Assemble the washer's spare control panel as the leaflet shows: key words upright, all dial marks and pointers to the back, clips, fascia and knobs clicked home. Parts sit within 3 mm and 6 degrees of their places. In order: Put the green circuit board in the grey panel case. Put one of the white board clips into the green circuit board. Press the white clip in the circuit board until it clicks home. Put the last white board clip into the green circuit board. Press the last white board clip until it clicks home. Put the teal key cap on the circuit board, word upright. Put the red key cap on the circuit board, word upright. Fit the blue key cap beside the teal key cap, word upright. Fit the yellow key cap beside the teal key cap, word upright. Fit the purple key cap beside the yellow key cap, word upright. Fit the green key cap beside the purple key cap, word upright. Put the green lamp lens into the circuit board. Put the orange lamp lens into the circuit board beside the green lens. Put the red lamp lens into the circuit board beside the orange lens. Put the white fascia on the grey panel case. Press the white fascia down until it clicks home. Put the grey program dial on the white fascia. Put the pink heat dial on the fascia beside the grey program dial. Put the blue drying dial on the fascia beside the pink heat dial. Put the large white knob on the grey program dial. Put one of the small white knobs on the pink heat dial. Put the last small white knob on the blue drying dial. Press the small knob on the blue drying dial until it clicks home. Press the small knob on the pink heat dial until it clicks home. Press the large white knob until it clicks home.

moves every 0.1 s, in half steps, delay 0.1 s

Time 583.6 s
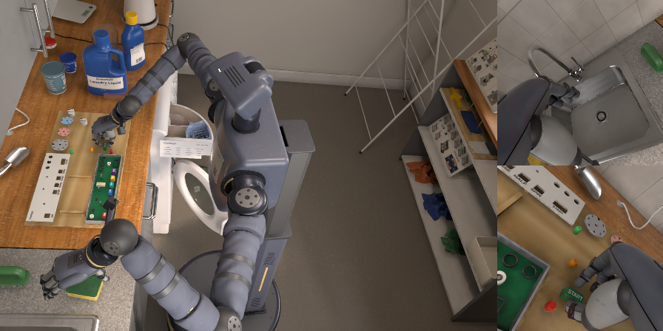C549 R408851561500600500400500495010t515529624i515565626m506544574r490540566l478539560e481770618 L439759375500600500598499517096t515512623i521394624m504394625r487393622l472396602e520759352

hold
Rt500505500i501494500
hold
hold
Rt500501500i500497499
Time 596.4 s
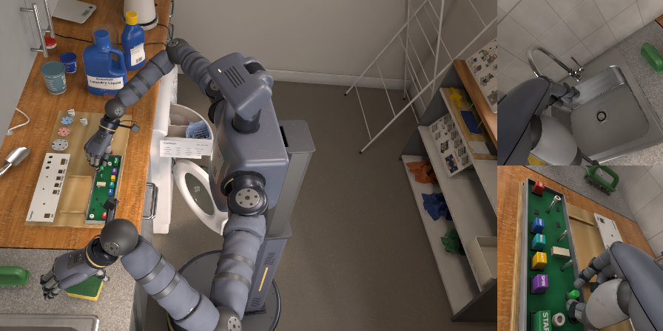C549 R411848532496599489455488412008t515530624i516563625m507544573r491540564l478540557e472773613 L439759375500600500598499517096t515512623i521394624m504394625r487393622l472396602e520759352

R502472501r500500501l500500501
R491464511502498501500m500500501r500500502
R478468531506496499500
R464476553507494498500i499501500l500500501
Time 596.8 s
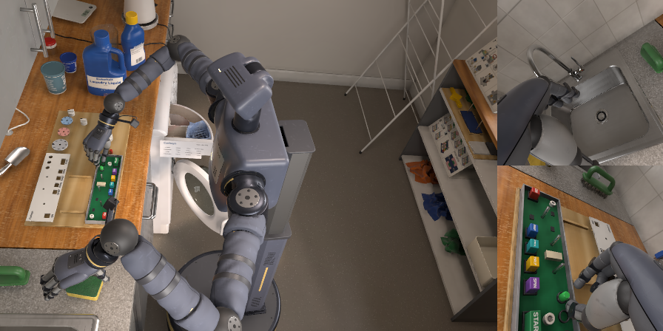C549 R408841537496600492456491410008t515530624i516563625m507544573r491540565l478540558e473769614 L439759375500600500598500517096t515512623i521394624m504394625r487393622l472396602e520759352

R455488569508492496500m499500501l501499501
R453498575511490496500
R455504571511492496500
R464510556508494496500
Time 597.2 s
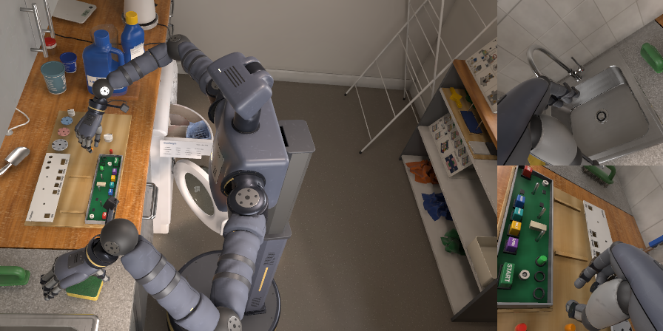C549 R400841551499600498461497408009t515530624i515563625m506544574r491540566l479539559e472770613 L439759375500600500598500517096t515512623i521394624m504394625r487393622l472396602e520759352

R476518534506496499500
R487518520503498500500
hold
hold
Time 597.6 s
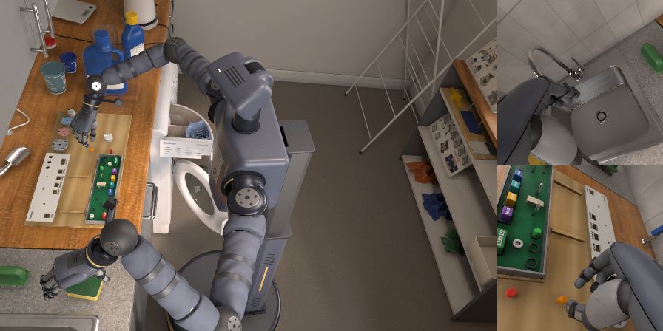C549 R396844556500600500463500407009t515530624i515563625m506544574r491540566l479539559e470771612 L439759375500600500598499517096t515512623i521394624m504394625r487393622l472396602e520759352

hold
R501514498502500501500
R501528498
R501534498
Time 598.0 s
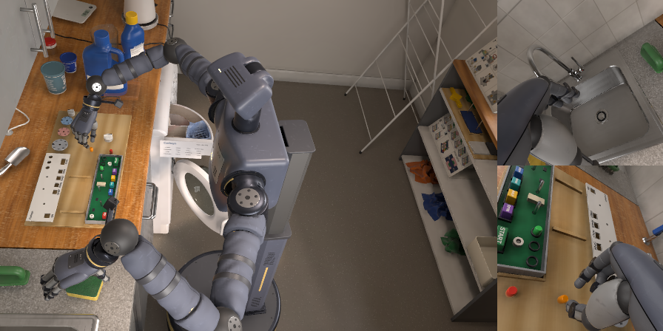C549 R396847556500600500463500407009t515530624i515563625m506544574r491540566l479539559e469772611 L439759375500600500598500517096t515512623i521394624m504394625r487393622l472396602e520759352

R500530500e492504494
R500524500
R500516500
R502508501
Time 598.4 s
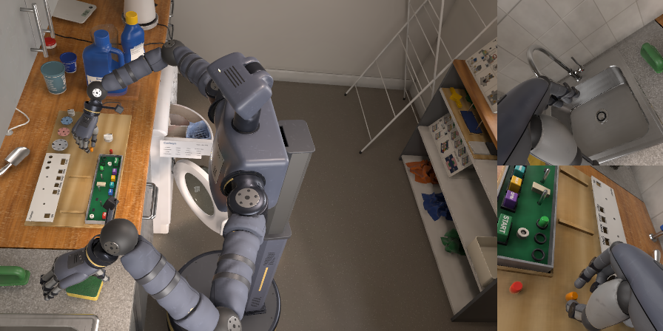C549 R396852556500600500463500407009t515530624i515563625m506544574r491540566l479539559e468773610 L439759375500600500598499517096t515512623i521394624m504394625r487393622l472396602e520759352

hold
hold
Rt500503500i500496500
Rt500504500
Ri500495500
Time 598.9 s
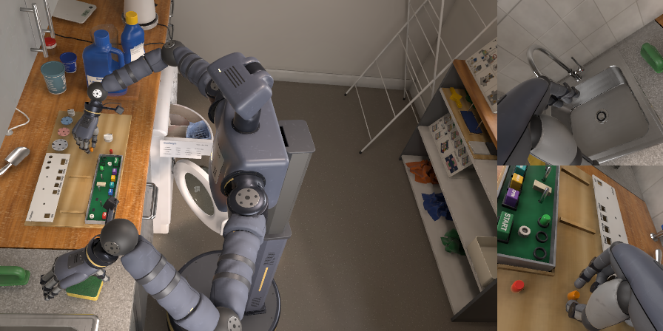C549 R396852556500600500463500407007t515531624i515562625m506544574r491540566l479539559e468774610 L439759375500600500598500517096t515512623i521394624m504394625r487393622l472396602e520759352

Rt500504500i500497500
Rt500501500m500500499
Ri500498499m500500498r499500499l500500499
Rt500502500i500497499r499501498
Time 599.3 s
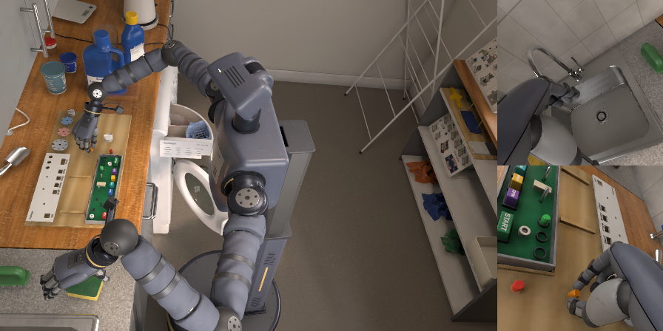C549 R396852556500600500463500407003t515534624i516559626m506544573r490540566l479539559e468773610 L439759375500600500598499517096t515512623i521394624m504394625r487393622l472396602e520759352

R500496500l500500498
R500490500i500498500m500499499
hold
hold
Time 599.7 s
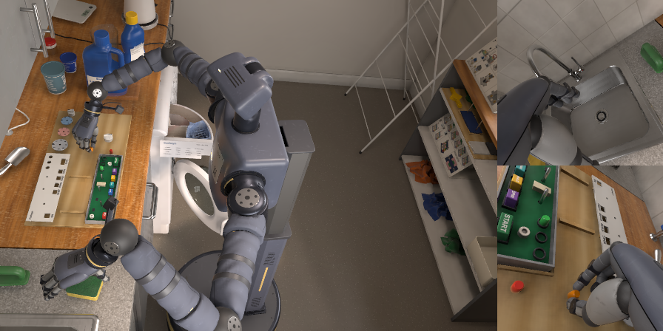C549 R396851556500600500463500407002t515534625i516558626m506544572r490541564l479539558e469773610 L439759375500600500598499517096t515512623i521394624m504394625r487393622l472396602e520759352

hold
R501480498
R502460497i500499499
R511450486500502500500t500501499
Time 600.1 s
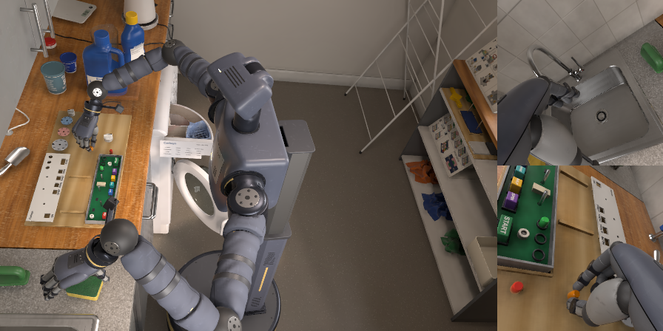C549 R396848556499600500463500407002t515534625i516558626m506543572r490541564l479539557e469771611 L439759375501600500598499517096t515512623i521394624m504394625r487393622l472396602e520759352

R525454471498504499500
R541468451496508499500t501502499
R552488436494510501500t501503499
R552508436494510501500
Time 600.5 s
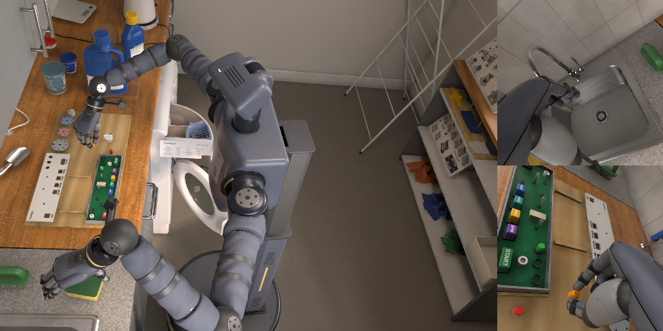C549 R403840548500600499459499409002t515534624i516558625m506543572r490541564l479539557e473769614 L439759375500600500598499517096t515512623i521394624m504394625r487393622l472396602e520759352

R543522447494510501500
R524532468496506499500i500498500
R510534487t500502500
R502522497m500500499
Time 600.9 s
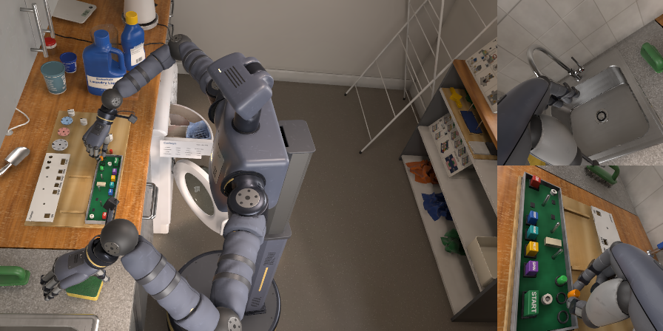C549 R410845538499600495454496411001t515535624i516558625m506543572r490541564l479539557e473770614 L439759375500600500598500517096t515512623i521394624m504394625r487393622l472396602e520759352

hold
hold
hold
R502502501499500504500
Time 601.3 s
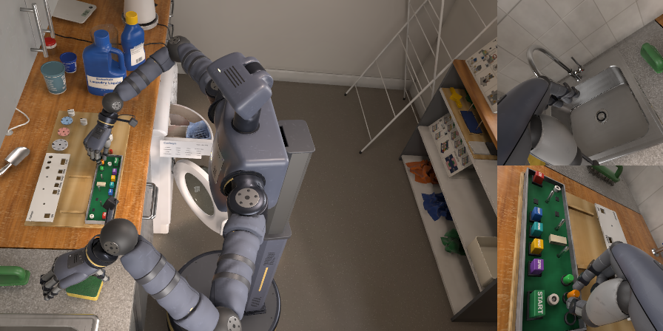C549 R411847538499600495454496411002t515534624i516558626m506543571r490541564l479539557e473771614 L439759375500600500598500517096t515512623i521394624m504394625r487393622l472396602e520759352

R502504504498500506500
R502506504
R502504501499500502500e498496499
R501506498e494492498
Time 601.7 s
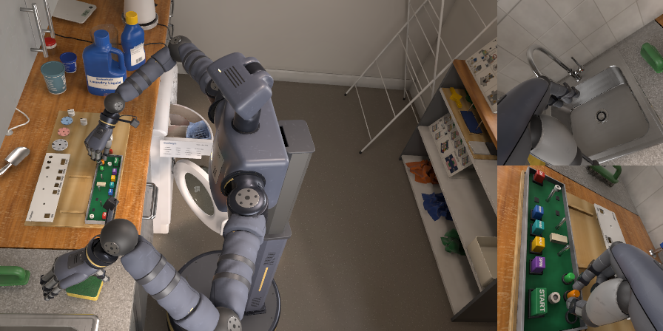C549 R411848538497600494454493411002t515534624i516558626m506543571r490541564l479539557e474771614 L439759375500600500598499517096t515512623i521394624m504394625r487393622l472396602e520759352

R500506500e498500499
Re500502500
hold
R500500500
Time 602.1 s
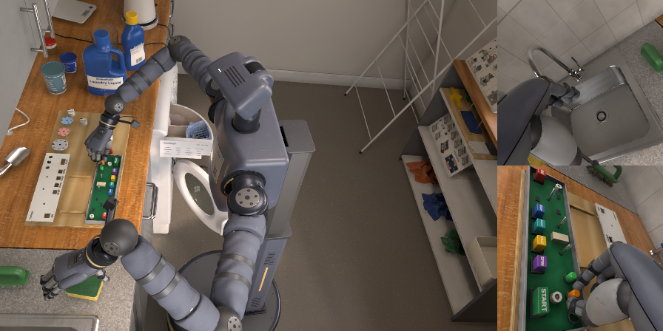C549 R411849538496600494455493411002t515534624i516558626m506543571r490541564l479539557e473770614 L439759375501600500598499517096t515512623i521394624m504394625r487393622l472396602e520759352

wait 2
Rt500501500i500499500
Rt500499500i500501500
Rt500498500i500502500
Rt500496500i500504500
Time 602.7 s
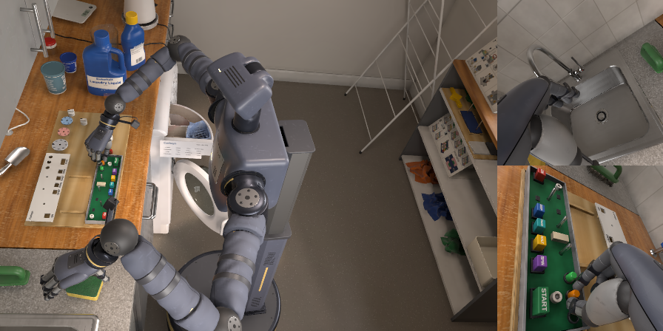C549 R411849538496600494454493411003t515533625i516559626m506543571r490541564l479539557e473770614 L439759375500600500598499517096t515512623i521394624m504394625r487393622l472396602e520759352

Rt500496500i499504500
Rt500498500i499504500m500500501r500500501l500500501
hold
Rt500499500m500500501
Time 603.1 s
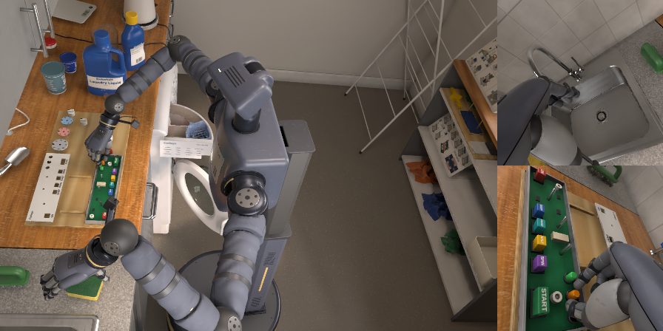C549 R411849538496600494455493411008t515531624i515563626m506543572r490541565l478539558e473770614 L439759375500600500598499517096t515512623i521394624m504394625r487393622l472396602e520759352

hold
Rt500498500
R500496500
R500488500
R500472503500502500500
R502458507500508500500t500501500m500500501r500500501
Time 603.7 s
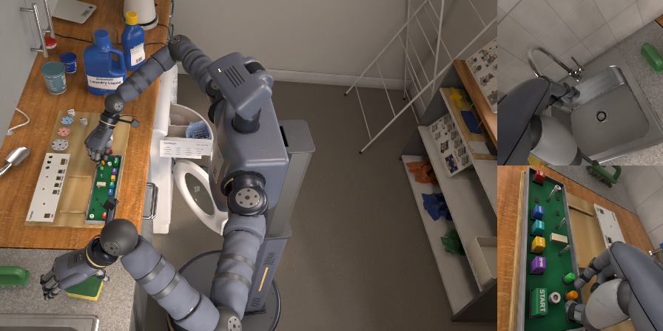C549 R411845539496600494453493412009t515529624i515563626m506543572r490541565l478539558e474769615 L439759375501600500598499517096t515512623i521394624m504394625r487393622l472396602e520759352

R506464528502530497500l500500501
R512478550504552495500m500500502
R516492561505562494500
R516500561504562495500
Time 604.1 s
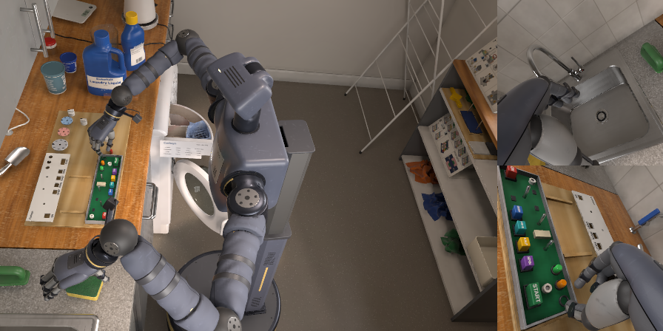C549 R413841548498600498428497431009t515530624i515564626m506543574r490541566l478539559e483765620 L439759375500600500598499517096t515512623i521394624m504394625r487393622l472396602e520759352

R511512549502550497500l501500500
R506520532504534498500
R502516514504518498500
R499506504
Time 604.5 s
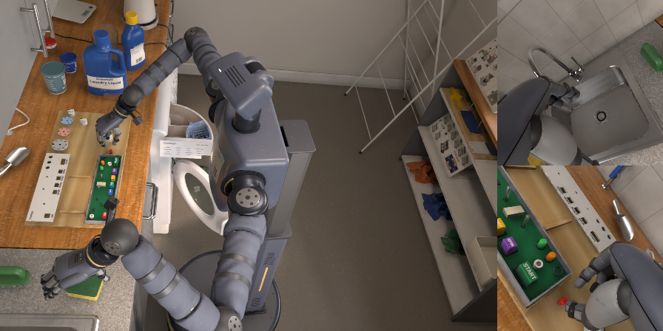C549 R415844555499600500412500453009t515530624i515564626m506543574r490541566l479539559e487765621 L439759375500600500598499517096t515512623i521394624m504394625r487393622l472396602e520759352

hold
hold
R502514501
R502528501498500499500
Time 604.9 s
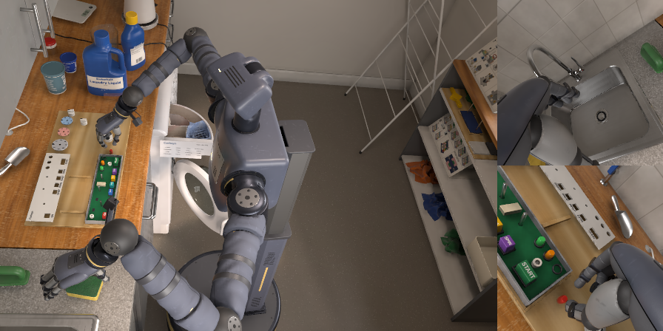C549 R415846556500600501412500453009t515530624i515564626m506543574r490541566l479539559e487765621 L439759375500600500598500517096t515512623i521394624m504394625r487393622l472396602e520759352

R500532500
R498530499
R500524500
R500516500
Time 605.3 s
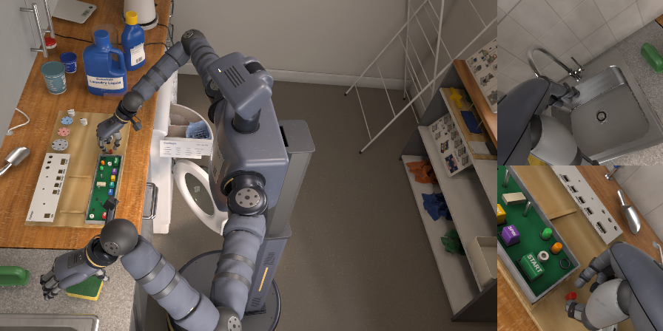C549 R415852556500600500412500453009t515530624i515564626m506543574r490541566l479539559e485767620 L439759375500600500598499517096t515512623i521394624m504394625r487393622l472396602e520759352

R502508501
hold
R500500500
Rt500504500i501494500
Rt500505500
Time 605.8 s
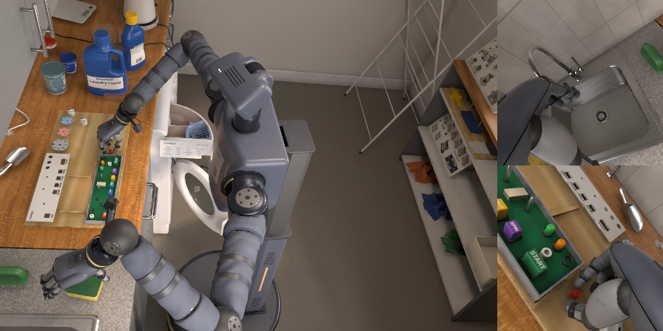C549 R415852556500600500412500453008t515531624i515563626m506543574r490541566l479539559e485768620 L439759375500600500598499517096t515512623i521394624m504394625r487393622l472396602e520759352

hold
Ri501496499
R500498500m500500498r500500499l500500499
R500494500t500502499i500496499
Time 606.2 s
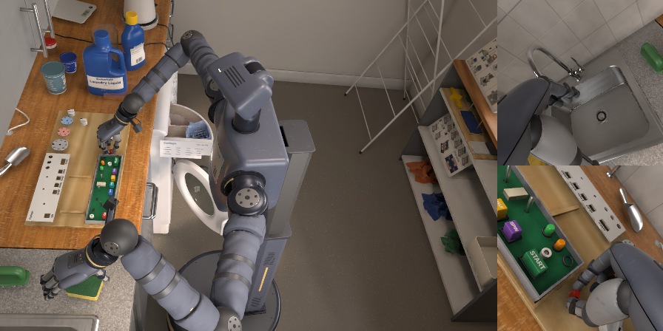C549 R415852556500600500412500453002t515534625i516558626m506543574r490541566l479539559e485768620 L439759375500600500598499517096t515512623i521394624m504394625r487393622l472396602e520759352

R500490500i500497499m500500498r500500498
R500492500l500500499
Rm500500499
Ri500498500
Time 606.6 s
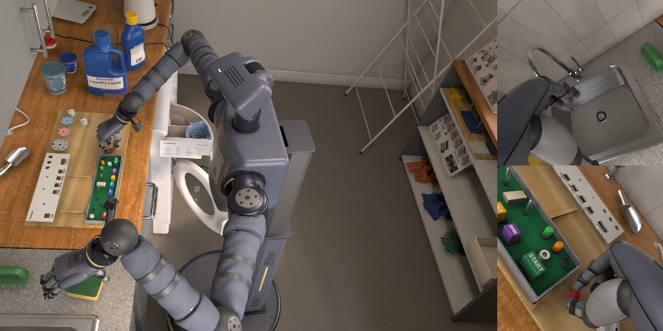C549 R415851556500600500412500453002t515533624i516557625m506544572r490541564l478539558e485767620 L439759375500600500598499517096t515512623i521394624m504394625r487393622l472396602e520759352

hold
R500498500
R500480500
R500460497500498500500
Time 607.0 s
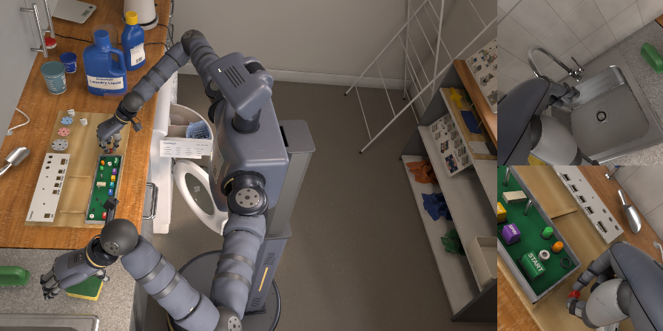C549 R415849556500600500412500453002t515534624i516558626m506544572r490541564l478539558e485767621 L439759375501600500598499517096t515512623i521394624m504394625r487393622l472396602e520759352

R495450484500486500500
R490452467501472498500
R482478451502458497500
R479510446502452497500
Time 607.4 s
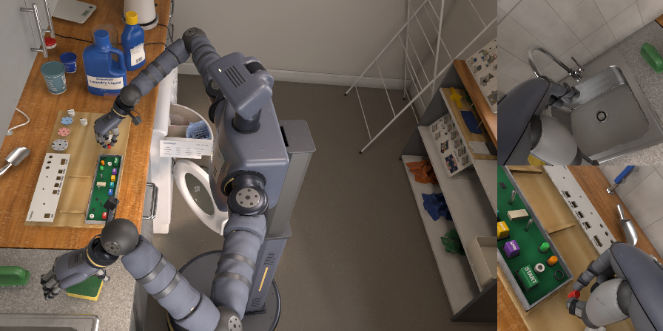C549 R413841549501600501422501437002t515534624i516558626m506544572r490541564l478539558e482766619 L439758375500600500598500517096t515512623i521394624m504394625r487393622l472396602e520759352

R485532463501468498500e454508477
R494534485500488500500e475506486
R500520500
R504508501
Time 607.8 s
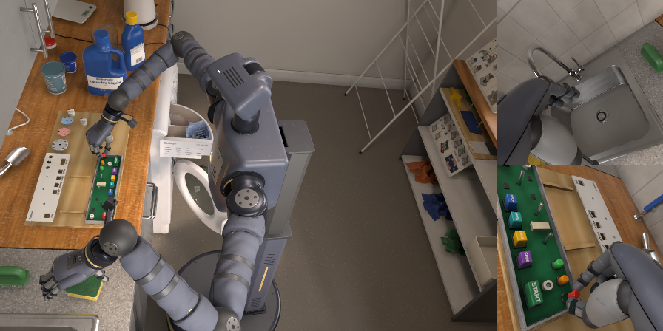C549 R411847544502600502432503426002t515534624i516558626m506544572r490541564l478539558e476768616 L439759375501600500598499517096t515512623i521394624m504394625r487393622l472396602e520759352

hold
hold
hold
hold
